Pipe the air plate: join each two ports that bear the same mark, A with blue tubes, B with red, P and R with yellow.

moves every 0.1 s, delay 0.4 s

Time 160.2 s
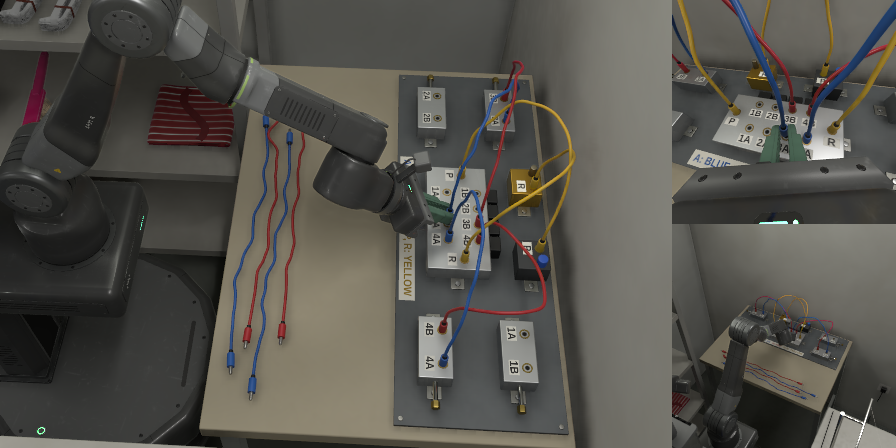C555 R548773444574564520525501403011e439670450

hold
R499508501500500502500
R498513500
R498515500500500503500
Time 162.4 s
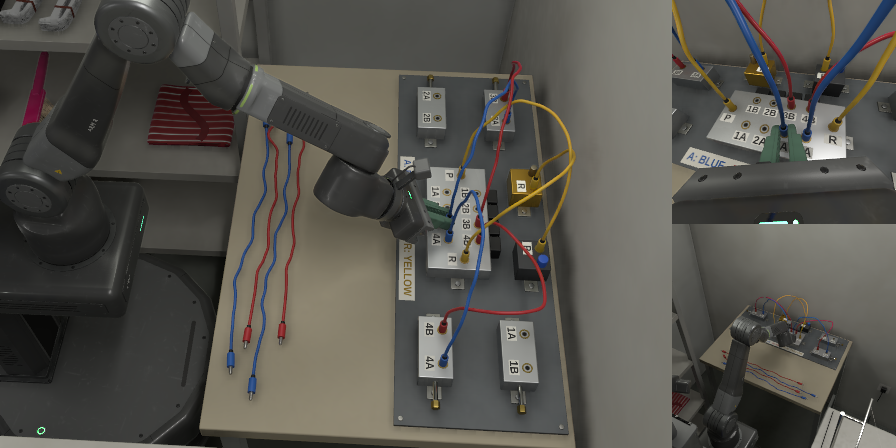C555 R548776444574564520526501403011e441671449

hold
R499500500
R499499500
R495493499500499501500
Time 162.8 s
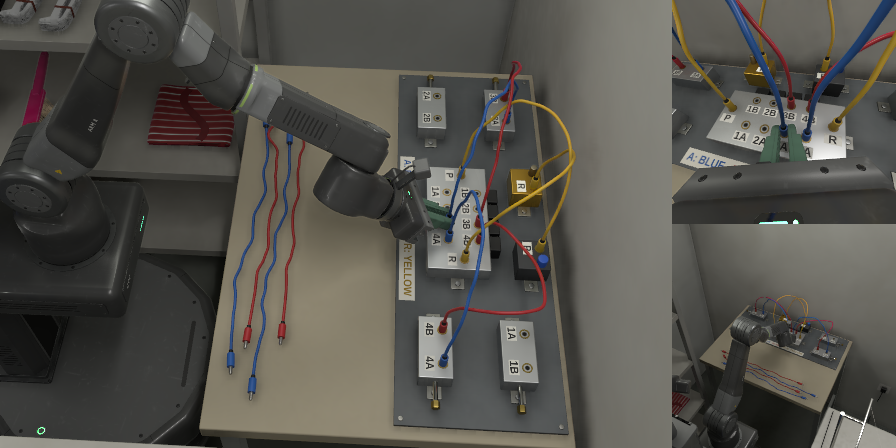C555 R548776444574564520525501403011e441671449

R489486498500500502500
R482479496499502507500
R478475495497504512500
R476477494496507515500
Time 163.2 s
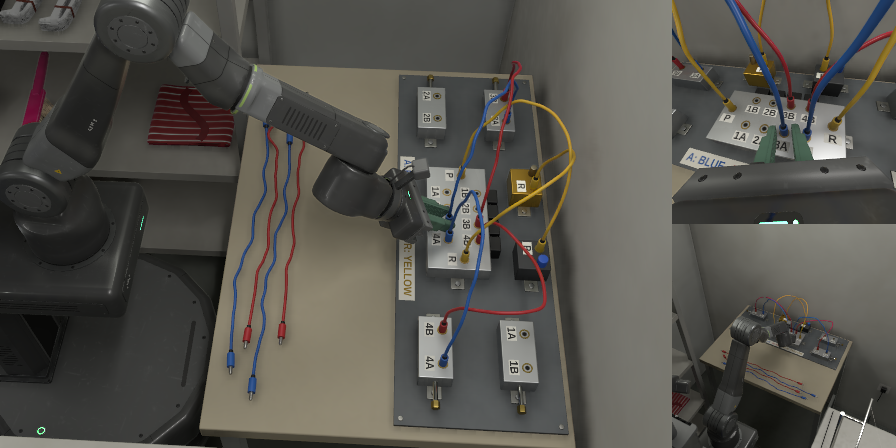C555 R548776444574564520525501403021e441671449

R476483495497509516500
R477488498497510516500
R478492502498511516500
R480495508499511515500
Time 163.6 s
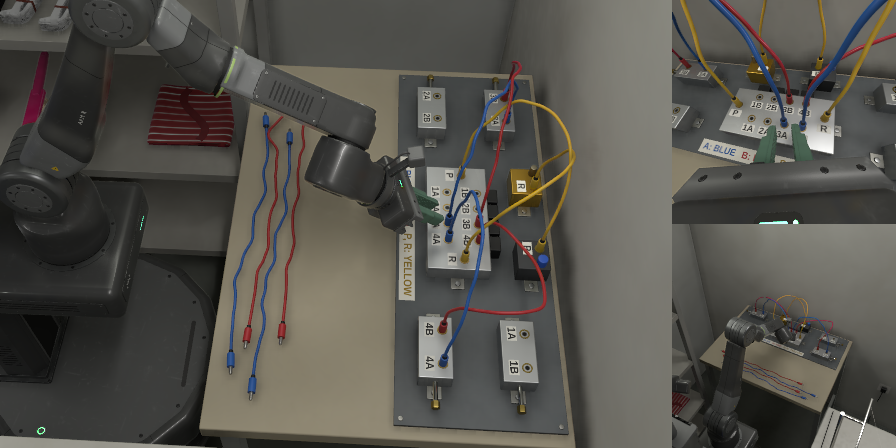C555 R541768442568572517522502403021e432666452

R482498512499511515500
R485500515500512515500
R486501516501512514500
R487501517502512514500
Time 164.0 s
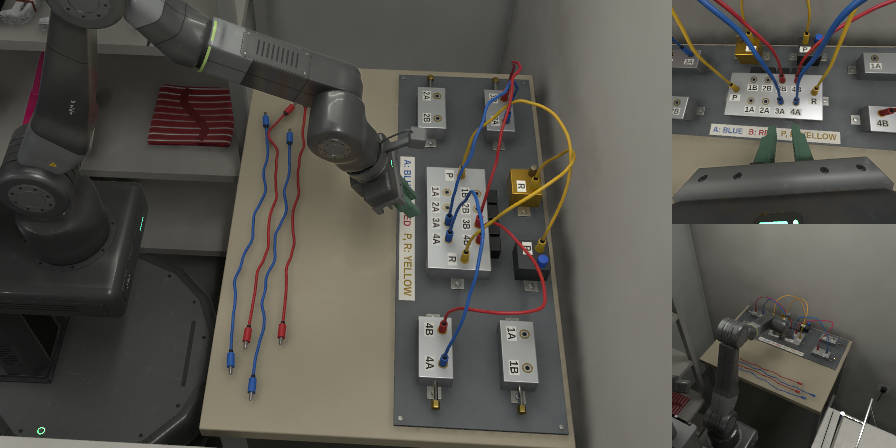C555 R531762441550587505507501400021e425662456

R487502518502512514500
R488502519503513513500
R488502519504513512500
R488502519504513512500
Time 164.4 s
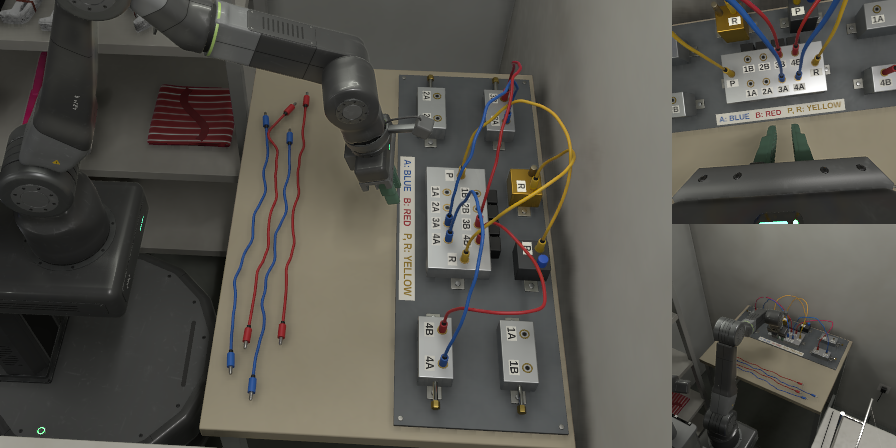C555 R525762447529596498489501401021e426663460

R487502519505513512500
R487503519505513512500
R488502520506513511500
R487502521507514511500
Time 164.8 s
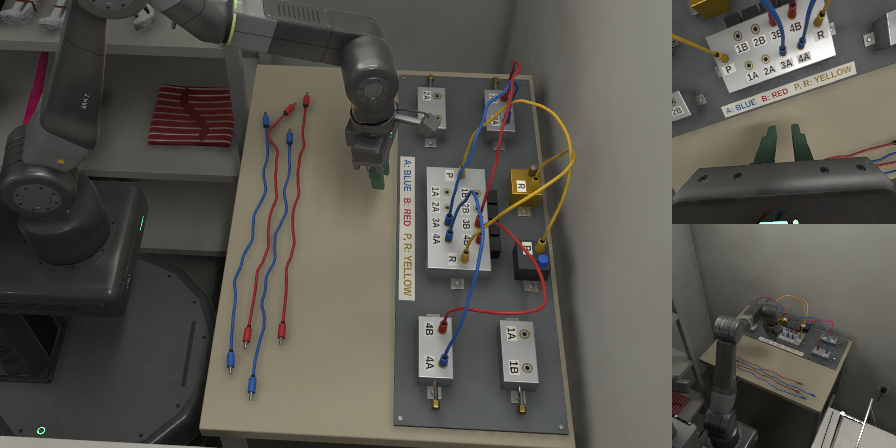C555 R519763455509600498470501405021e431665463

R487502521507514510500
R487503521507514509500
R487502521507515509500
R486502521508515508500
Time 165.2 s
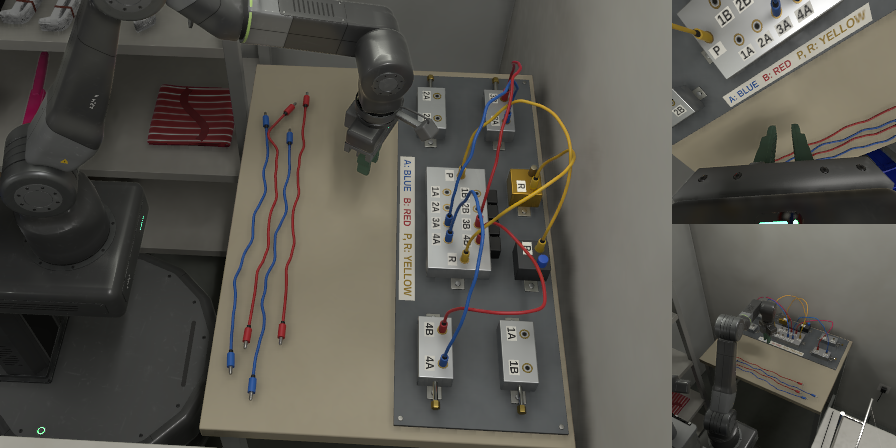C555 R514764464491599505451500413021e435667465

R486503522508515507500
R486502522508515507500
R486502522508515506500
R486502522509516505500
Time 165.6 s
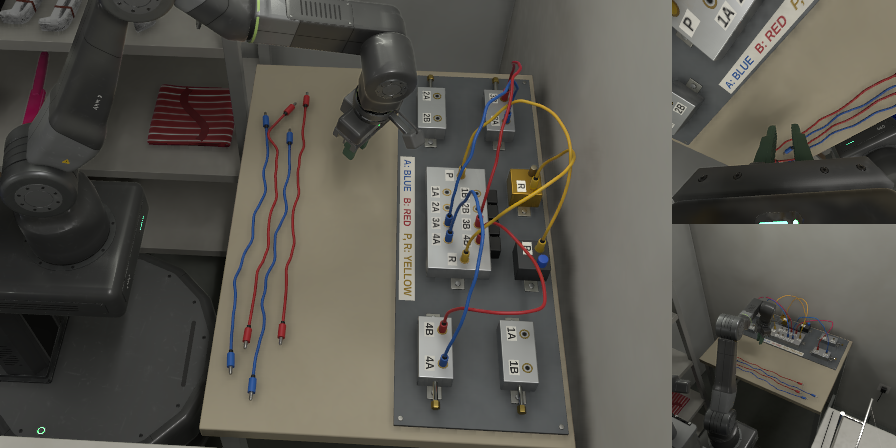C555 R509766474479596519432500426021e437669465

R485502522509516505500
R486503523509516504500
R486503523508516503500
R485502523508516503500
